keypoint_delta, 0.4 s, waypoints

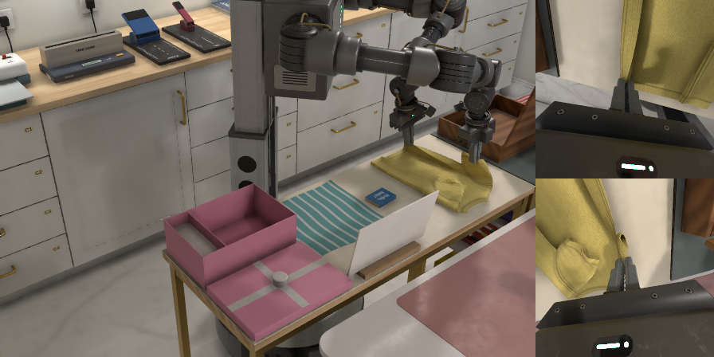R 602 979 1650, 11 99 7, 80 -13 59, 4. L 443 1014 1818, 17 98 6, -80 17 -58, 4. Base. Camera 1053, 0 54 84, 100 1 0

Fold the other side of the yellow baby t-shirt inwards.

R456493467510499508517494513 L477498489519497506526490510
